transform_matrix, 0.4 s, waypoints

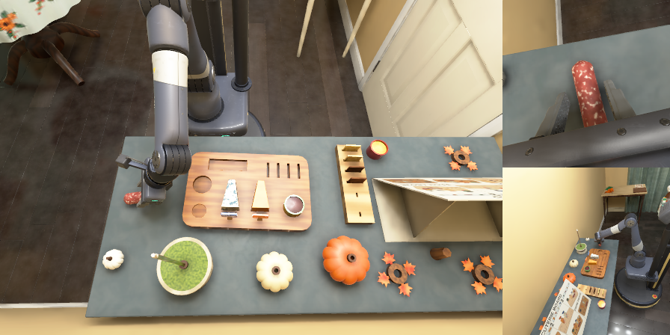R 491 -124 40, 9 -58 -81, -99 -15 -1, 50. Base. Camera 724 166 734, -41 3 -91, 1 100 2
matrix: 0.116 -0.989 0.090 0.491 -0.801 -0.147 -0.580 -0.124 0.587 -0.005 -0.810 0.040; gripper: 0.050
base: 0.000 0.000 0.000

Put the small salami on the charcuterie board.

matrix: 0.114 -0.989 0.093 0.492 -0.800 -0.147 -0.581 -0.128 0.589 -0.008 -0.808 0.026; gripper: 0.044
